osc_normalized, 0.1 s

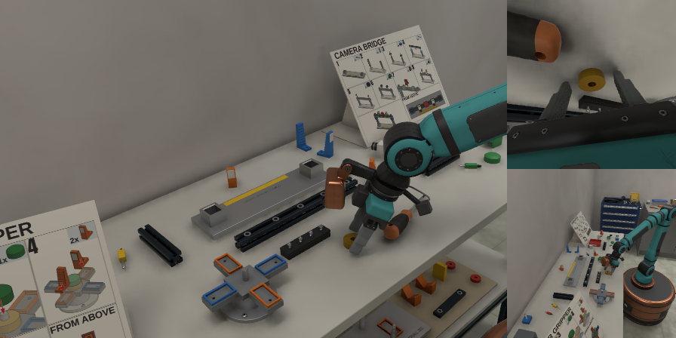R 439 356 20, 29 29 -91, -71 71 0, 68. Camera -116 944 620, 75 -47 -47, -57 -81 -9

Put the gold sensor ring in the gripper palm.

[0.000, 0.000, 0.000, 0.000, 0.000, 0.000, -0.23]
